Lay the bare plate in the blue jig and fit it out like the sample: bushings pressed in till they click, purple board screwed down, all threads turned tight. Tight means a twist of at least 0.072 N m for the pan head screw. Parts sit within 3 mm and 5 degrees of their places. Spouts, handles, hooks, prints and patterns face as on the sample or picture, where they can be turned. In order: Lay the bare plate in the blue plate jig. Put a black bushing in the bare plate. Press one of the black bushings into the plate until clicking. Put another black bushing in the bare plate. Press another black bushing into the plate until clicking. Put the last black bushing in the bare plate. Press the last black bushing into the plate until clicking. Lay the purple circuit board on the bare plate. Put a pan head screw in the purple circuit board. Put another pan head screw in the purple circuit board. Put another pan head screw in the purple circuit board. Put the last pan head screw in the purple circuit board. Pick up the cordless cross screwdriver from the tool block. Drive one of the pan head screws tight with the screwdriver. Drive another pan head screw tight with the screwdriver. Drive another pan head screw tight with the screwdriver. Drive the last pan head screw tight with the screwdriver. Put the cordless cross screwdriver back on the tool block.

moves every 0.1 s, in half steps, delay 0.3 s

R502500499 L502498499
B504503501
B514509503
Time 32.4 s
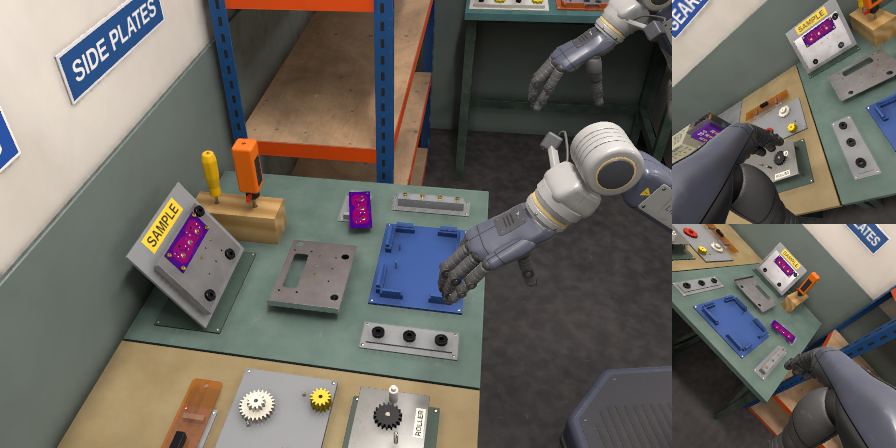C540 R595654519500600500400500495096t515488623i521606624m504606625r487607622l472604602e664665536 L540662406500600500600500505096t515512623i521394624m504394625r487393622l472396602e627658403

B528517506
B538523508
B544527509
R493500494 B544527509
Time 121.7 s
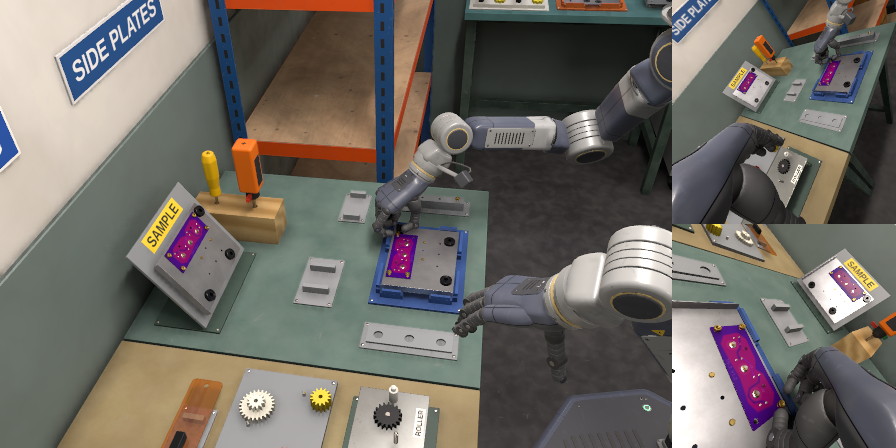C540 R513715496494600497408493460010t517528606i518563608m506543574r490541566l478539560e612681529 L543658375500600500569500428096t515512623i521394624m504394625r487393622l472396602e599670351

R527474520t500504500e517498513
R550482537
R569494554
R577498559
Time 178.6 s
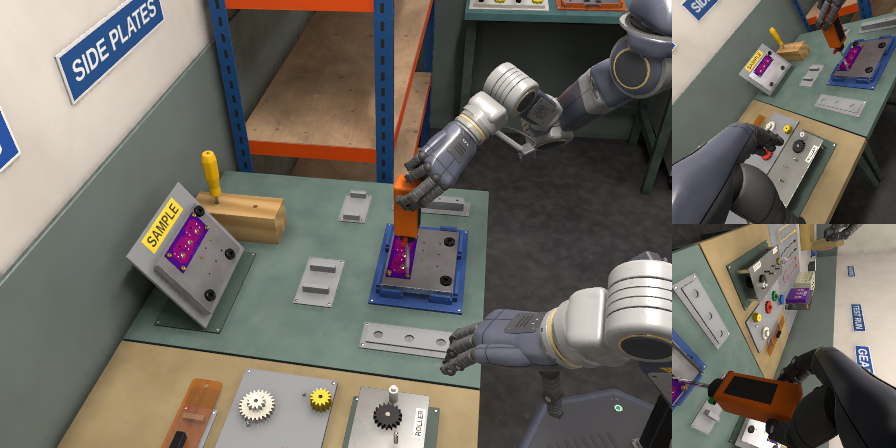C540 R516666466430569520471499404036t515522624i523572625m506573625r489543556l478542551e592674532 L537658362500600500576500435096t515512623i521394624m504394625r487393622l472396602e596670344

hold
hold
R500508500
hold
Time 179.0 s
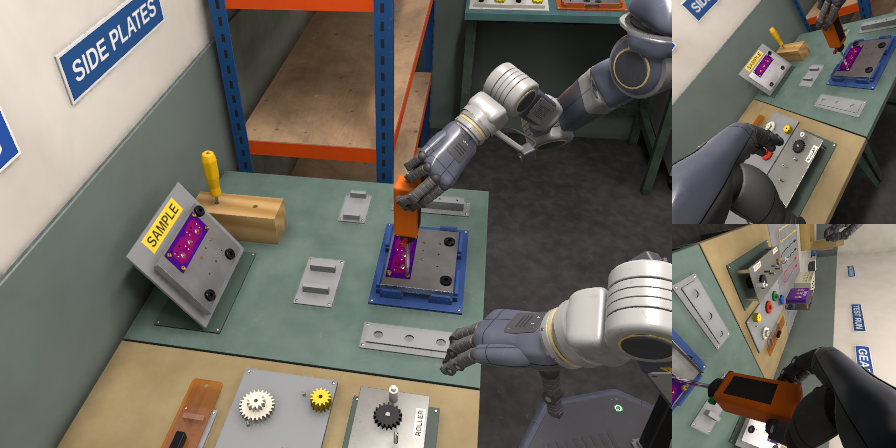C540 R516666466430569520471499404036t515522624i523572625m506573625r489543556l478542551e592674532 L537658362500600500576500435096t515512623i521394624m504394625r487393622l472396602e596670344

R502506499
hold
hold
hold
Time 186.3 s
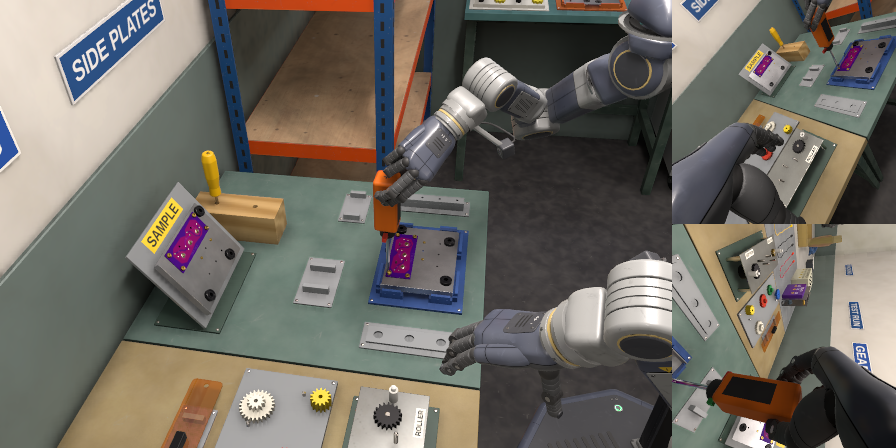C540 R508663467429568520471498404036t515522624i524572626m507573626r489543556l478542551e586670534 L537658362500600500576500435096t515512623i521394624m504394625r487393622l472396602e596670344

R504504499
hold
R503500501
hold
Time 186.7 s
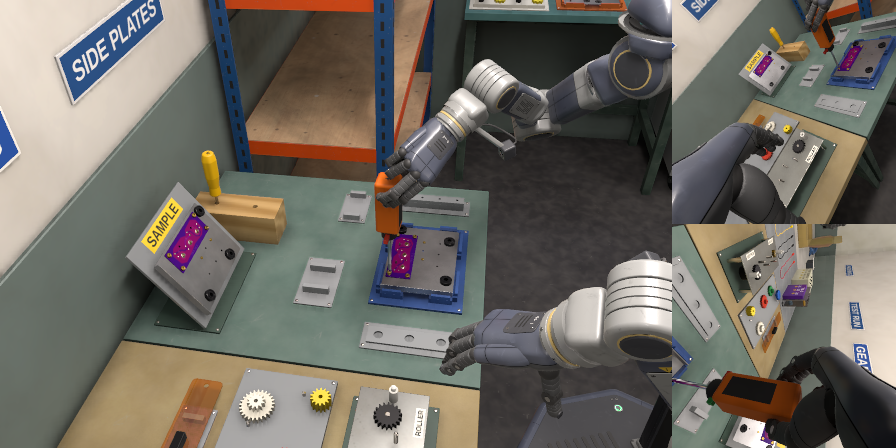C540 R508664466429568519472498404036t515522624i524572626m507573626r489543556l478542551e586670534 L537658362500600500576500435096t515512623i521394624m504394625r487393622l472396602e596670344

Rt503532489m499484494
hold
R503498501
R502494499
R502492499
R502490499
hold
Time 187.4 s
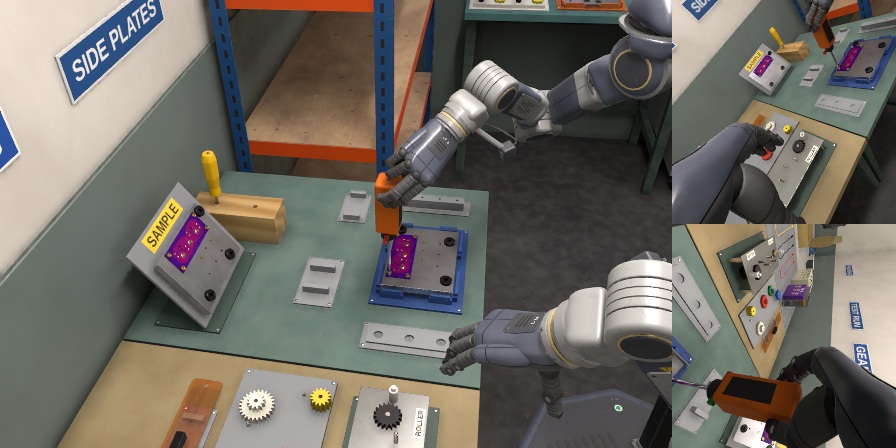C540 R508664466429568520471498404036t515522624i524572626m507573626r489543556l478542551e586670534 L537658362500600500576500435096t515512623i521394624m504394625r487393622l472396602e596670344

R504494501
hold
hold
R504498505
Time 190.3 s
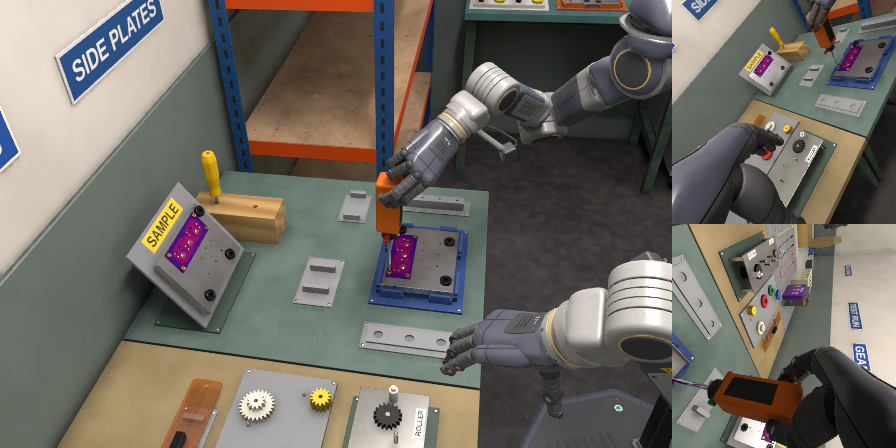C540 R509665467429567519472497404036t514522624i523572625m506573625r489543556l478542551e589672534 L537658362500600500576500435096t515512623i521394624m504394625r487393622l472396602e596670344

Rt506536487
hold
hold
Rt506535488i498483496m500483494
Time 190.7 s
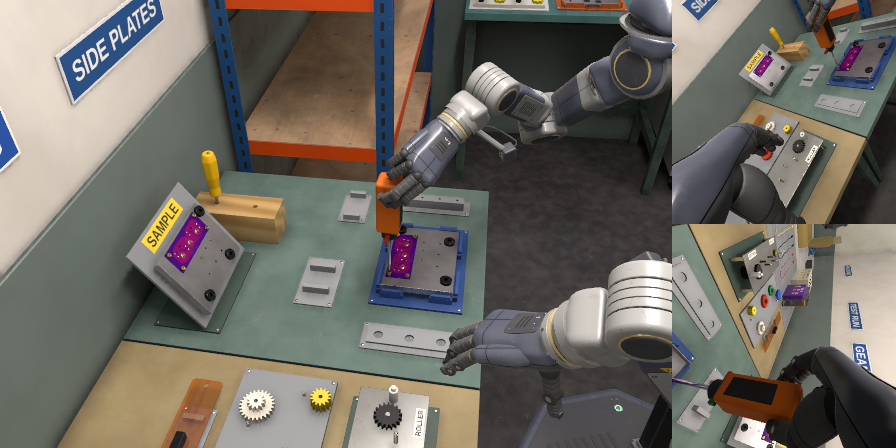C540 R509665467429567519472497404036t514522624i524572625m506573625r489543556l478542551e589672534 L537658362500600500576500435096t515512623i521394624m504394625r487393622l472396602e596670344

hold
hold
hold
R501508502
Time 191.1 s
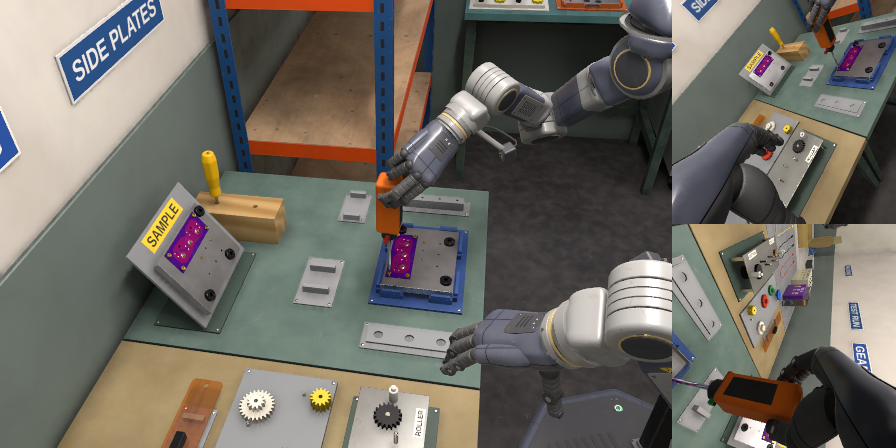C540 R509665467429567519472497404036t514522624i523572625m506573625r489543556l478542551e589672534 L537658362500600500576500435096t515512623i521394624m504394625r487393622l472396602e596670344

hold
Rt506534488
hold
hold
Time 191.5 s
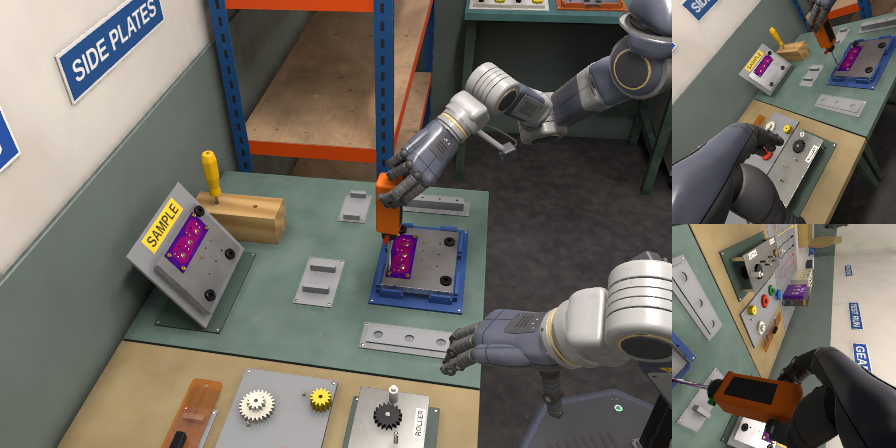C540 R509665467429567519472497404036t514522624i523572625m506573625r489543556l478542551e589672534 L537658362500600500576500435096t515512623i521394624m504394625r487393622l472396602e596670344

hold
R503508501
hold
R501508502
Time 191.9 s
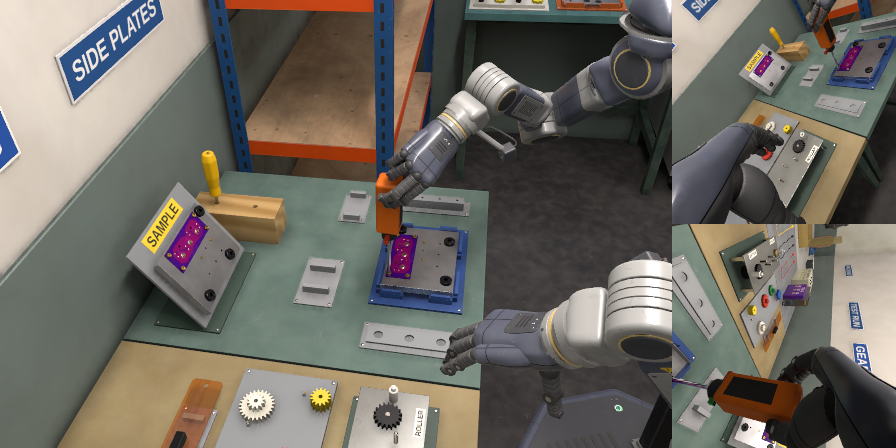C540 R509665467429567519472497404036t515522624i523572625m506573625r489543556l478542551e589672534 L537658362500600500576500435096t515512623i521394624m504394625r487393622l472396602e596670344

hold
hold
hold
hold
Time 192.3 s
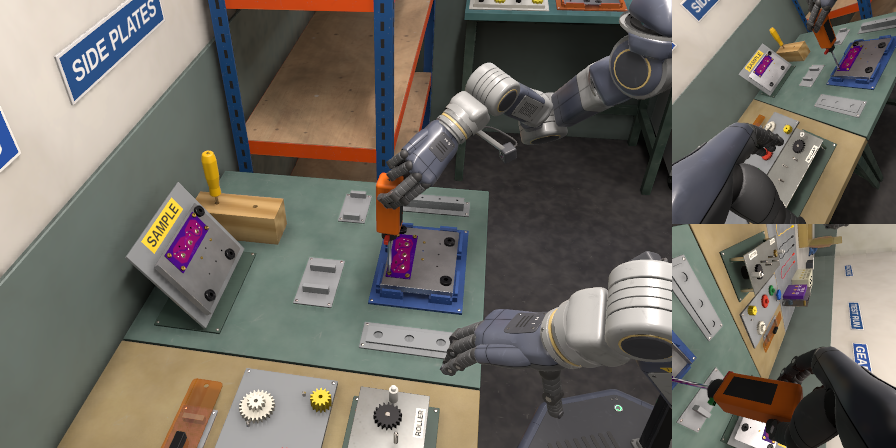C540 R509665467429567519472497404036t515522624i523572625m506573625r489543556l478542551e589672534 L537658362500600500576500435096t515512623i521394624m504394625r487393622l472396602e596670344

hold
hold
hold
R501508502
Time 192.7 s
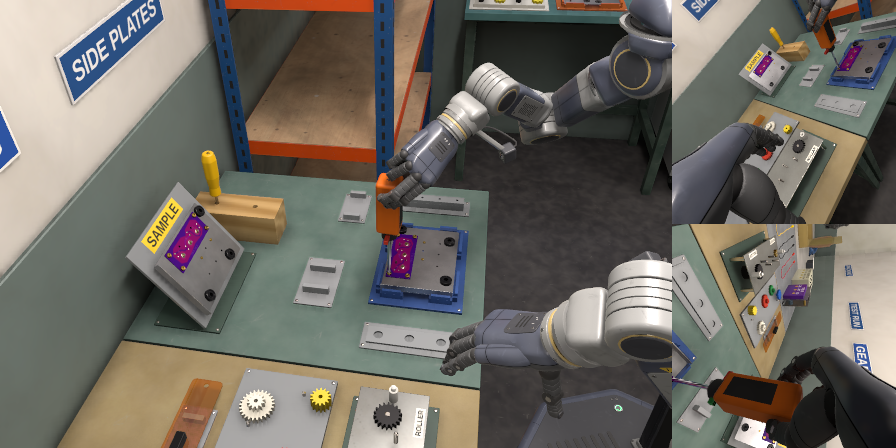C540 R509666467429567519472497404036t515522624i523572625m506573625r489543556l478542551e589672534 L537658362500600500576500435096t515512623i521394624m504394625r487393622l472396602e596670344

hold
hold
hold
hold
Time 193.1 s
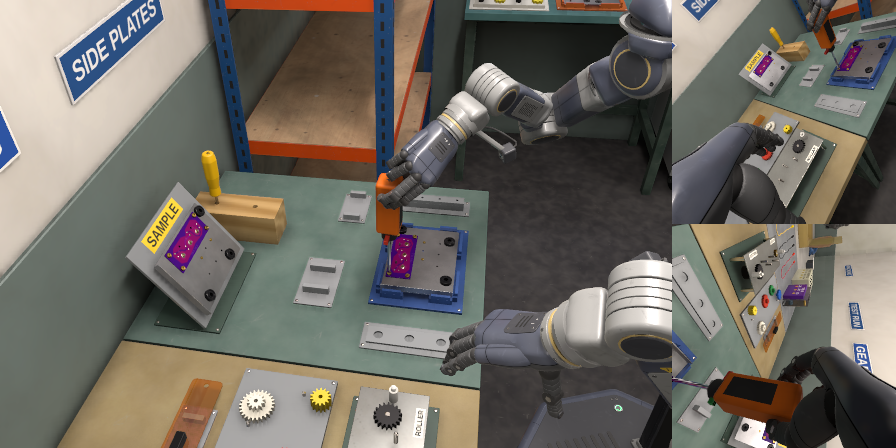C540 R509666467429567519472497404036t515522624i523572625m506573625r489543556l478542551e589672534 L537658362500600500576500435096t515512623i521394624m504394625r487393622l472396602e596670344

hold
hold
hold
R503508501
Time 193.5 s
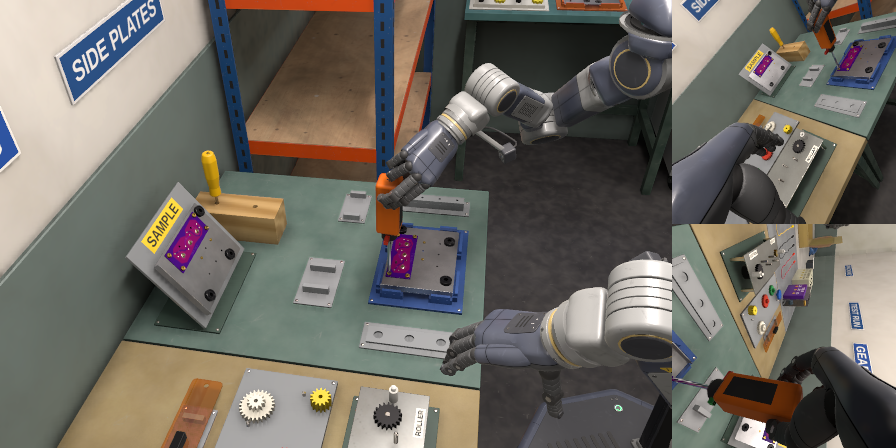C540 R509666467429567519472497404036t515522624i523572625m506573625r489543556l478542551e589672534 L537658362500600500576500435096t515512623i521394624m504394625r487393622l472396602e596670344

hold
hold
hold
hold
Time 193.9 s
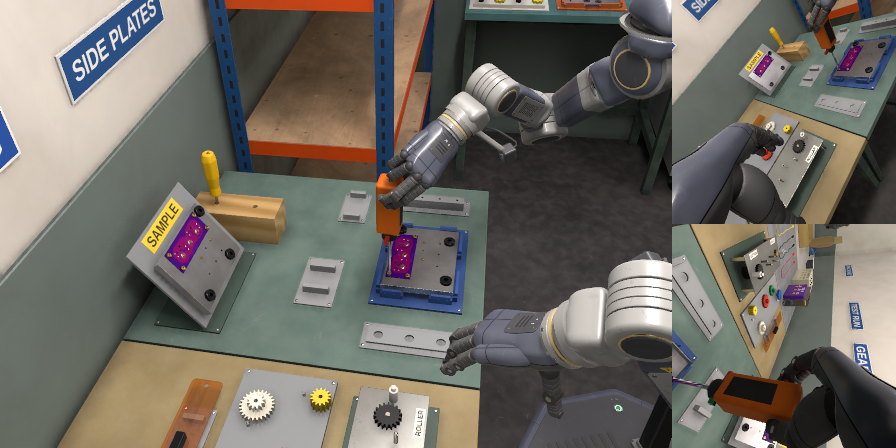C540 R509666467429567519472497404036t515522624i523572625m506573625r489543556l478542551e590672534 L537658362500600500576500435096t515512623i521394624m504394625r487393622l472396602e596670344

hold
hold
R501508502
hold
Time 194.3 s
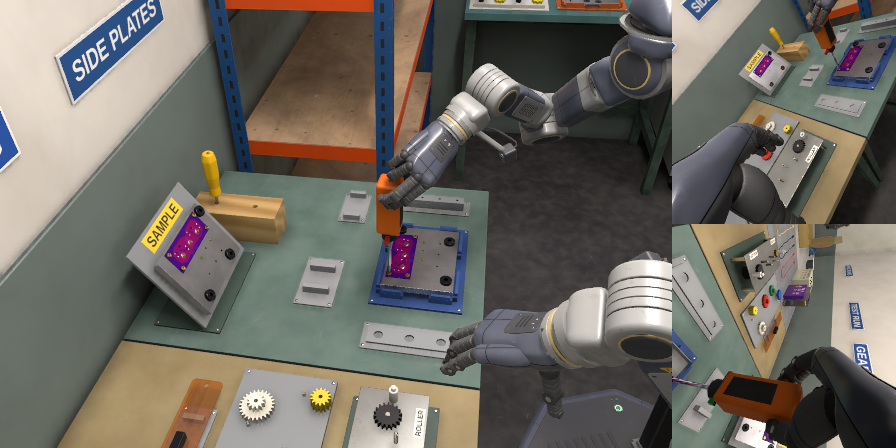C540 R509666467429567519472497404036t515522624i523572625m506573625r489543556l478542551e590672534 L537658362500600500576500435096t515512623i521394624m504394625r487393622l472396602e596670344

hold
hold
hold
hold
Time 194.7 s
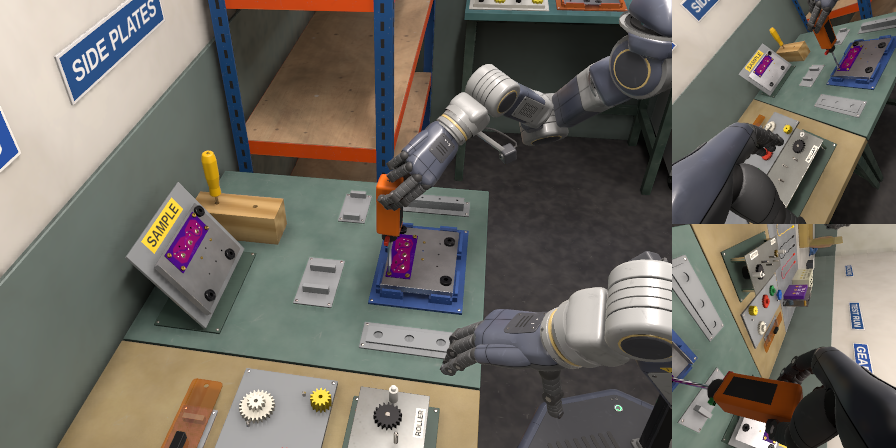C540 R509666467429567519472498404036t515522624i523572625m506573625r489543556l478542551e590672534 L537658362500600500576500435096t515512623i521394624m504394625r487393622l472396602e596670344

hold
Rt508534489i499484496
hold
Rt509534489m499484495
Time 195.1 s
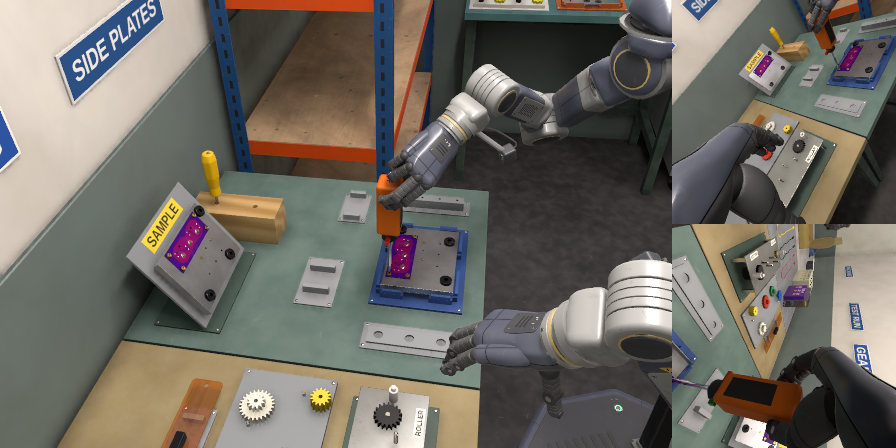C540 R509666467429567519472497404036t514521624i523572625m507573625r489543556l478542551e590672534 L537658362500600500576500435096t515512623i521394624m504394625r487393622l472396602e596670344

Rt510533489i498487497m498485496
Ri498488497m498486496
Rt511532490i498489498m498487497
R499506504m499487497
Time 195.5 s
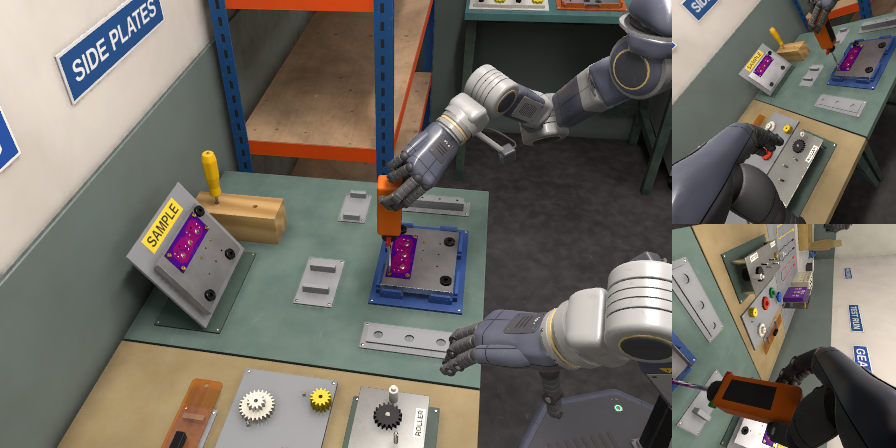C540 R509666467428568518473497404036t512520624i524570625m507572624r489543556l478542551e590672534 L537658362500600500576500435096t515512623i521394624m504394625r487393622l472396602e596670344

hold
Rt512533490
hold
hold
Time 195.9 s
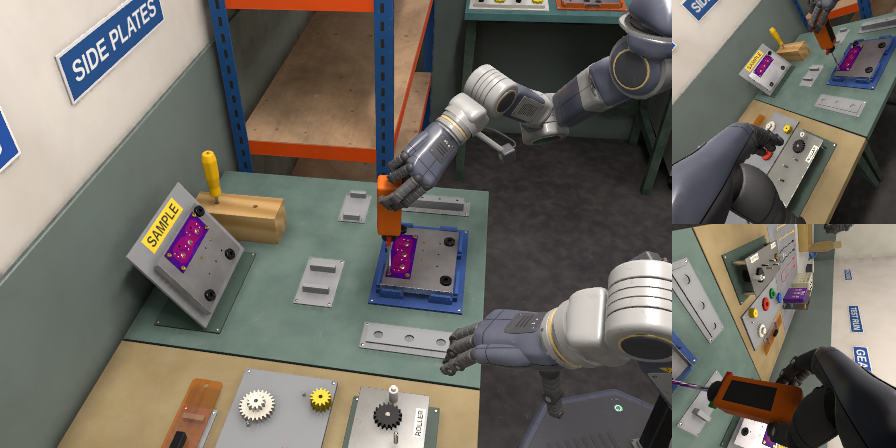C540 R509666467428568517474497404037t512520624i524570625m506572624r489543556l478542551e590672534 L537658362500600500576500435096t515512623i521394624m504394625r487393622l472396602e596670344

Rt513532489
hold
Rt513532490
Rt512533489i498487497
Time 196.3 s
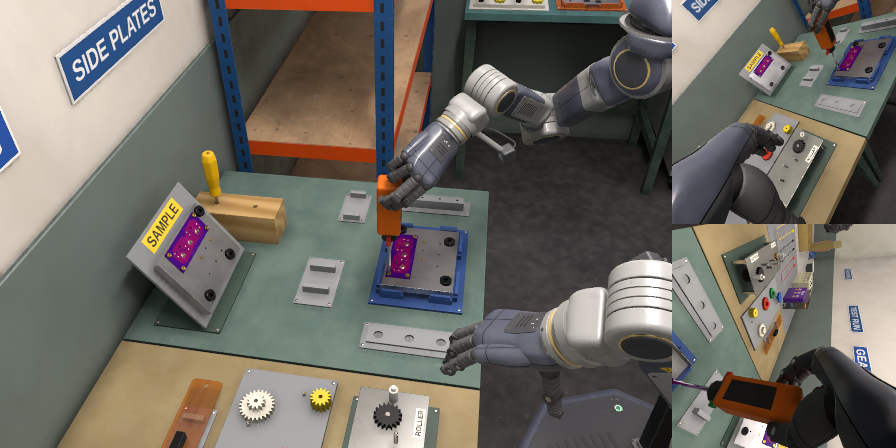C540 R509666467428567518474497404037t512520624i524570625m506572625r489543556l478542551e590672534 L537658362500600500576500435096t515512623i521394624m504394625r487393622l472396602e596670344

hold
R501504504
R501500504
R501498502
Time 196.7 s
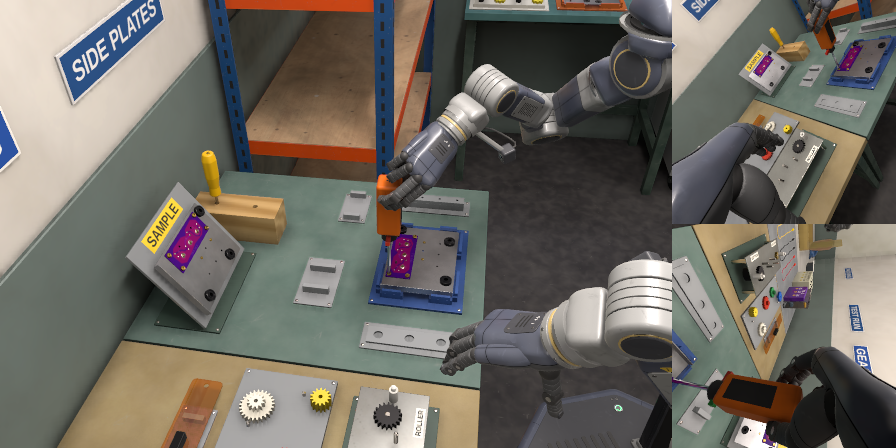C540 R509666467428567518473498404037t514520624i523571625m506573625r489543556l478542551e590672534 L537658362500600500576500435096t515512623i521394624m504394625r487393622l472396602e596670344

R501496502
R501498504500502500500
R503498501500496500500
R503498501500490500500
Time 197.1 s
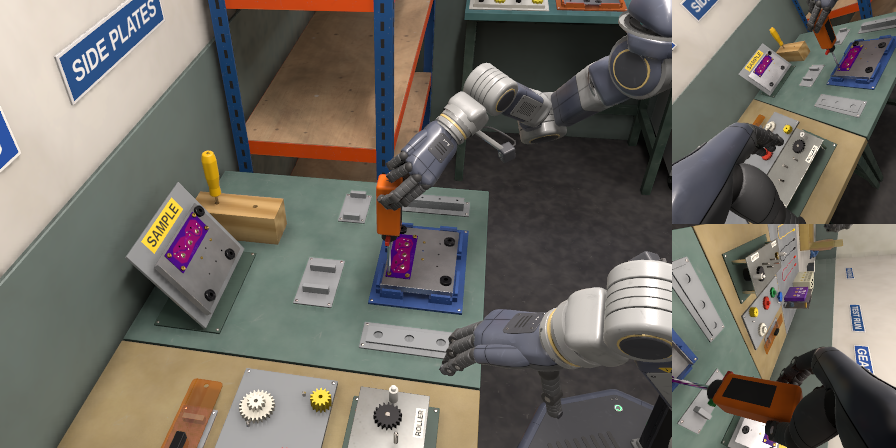C540 R509666467429568519473498404037t516521624i523571625m506572625r489543556l478542551e589672534 L537658362500600500576500435096t515512623i521394624m504394625r487393622l472396602e596670344

R503498501498486501500e510490516
R503498503498482501500
R503498501498480501500t506531489i499484495m499485495
R501498502498484501500t505532489i499482495
